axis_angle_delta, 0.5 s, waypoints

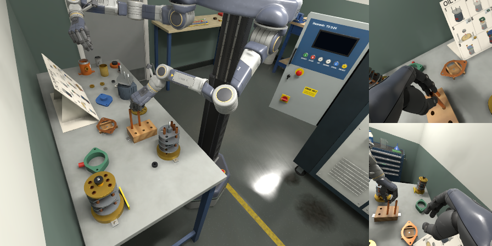R 423 -500 1211, -3 42 -91, 74 62 26, 16, tips 14 31 125, 24 62 126, 6 62 125, -10 40 66, -21 39 59. L 411 -209 988, -8 -24 -97, -94 35 -1, 5, tips 15 -37 124, 24 -57 125, 6 -58 125, -10 -40 63, -21 -39 57. Base. Camera 958 414 1613, -64 -40 -66, -59 81 8

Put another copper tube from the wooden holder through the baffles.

right position: 0.0 0.0 0.0; gripper: 1.6; thumb: 0.0 0.0 0.0; index: 0.0 0.1 0.0; middle: 0.0 -0.1 0.0; ring: 0.0 0.0 -0.1; little: 0.0 0.0 0.0
left position: 0.0 0.1 3.0; gripper: 0.0; thumb: 0.1 -0.4 -0.1; index: -0.1 0.3 -0.1; middle: 0.0 0.2 -0.1; ring: 0.0 -0.1 -0.2; little: 0.0 -0.1 -0.2
base: 0.0 0.0 0.0
